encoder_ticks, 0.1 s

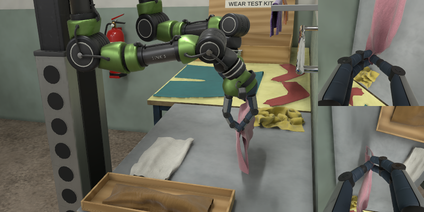R joints -3 -5 104 11 -59 163, 504 -182 986, 3 0 -100, -95 -30 -3, 0, tips 0 -4 145, 12 7 145, -12 6 146. L joints -21 1 99 11 -109 32, 489 69 985, 46 1 -89, -87 -18 -46, 0, tips 0 7 145, 12 -6 146, -12 -5 146. Torso joints 824. Base. Camera 632 -1183 1405, -32 89 -34, 95 32 -5
2014,1990,3236,2170,1381,3903,0,0,-4,145,12,7,145,-12,6,146,1808,2064,3172,2167,811,2417,0,0,7,145,12,-6,146,-12,-5,146,824,0,0,2048

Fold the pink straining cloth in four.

2033,2000,3224,2166,1383,3910,0,0,18,132,12,-7,138,-12,-11,138,1800,2096,3132,2154,827,2400,0,0,-16,133,12,11,138,-12,12,138,824,0,0,2048
